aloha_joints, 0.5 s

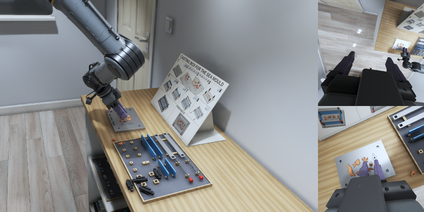R joints 44 25 -110 100 -13 -81 133, 350 -71 58, 58 -12 -81, -24 -97 -3, 20. L joints 153 49 -142 106 -83 35 131, 440 374 555, 0 0 -100, 0 -100 0, 94. Torso joints 726. Base. Camera -6 -1152 665, 39 81 -44, 91 -40 8
[2.674, 0.857, -2.478, 1.852, -1.443, 0.617, 2.289, 1.00, 0.767, 0.428, -1.919, 1.749, -0.219, -1.414, 2.317, 0.22, 0.726, 0.000, 0.000, 0.000]

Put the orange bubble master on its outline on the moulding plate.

[2.675, 0.857, -2.478, 1.852, -1.443, 0.617, 2.289, 1.00, 0.826, 0.399, -2.028, 1.738, -0.173, -1.380, 2.324, 0.22, 0.726, 0.000, 0.000, 0.000]
